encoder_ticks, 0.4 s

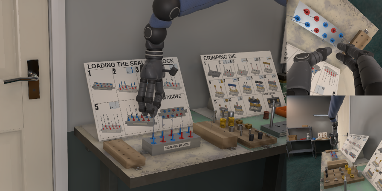R joints 117 18 -117 94 -66 27 76, 800 -11 141, -3 7 -100, 2 100 7, 11, tips 0 -18 176, 15 17 178, -15 16 177. Torso joints 569. Base. Camera 167 1181 559, 47 -84 -26, -87 -50 3
3384,2257,713,3118,1293,2358,2917,11,0,-18,176,15,17,178,-15,16,177,569,0,0,2048

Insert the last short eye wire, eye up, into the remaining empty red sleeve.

3411,2290,725,3152,1272,2369,2915,12,0,-18,176,15,17,178,-15,16,178,569,0,0,2048
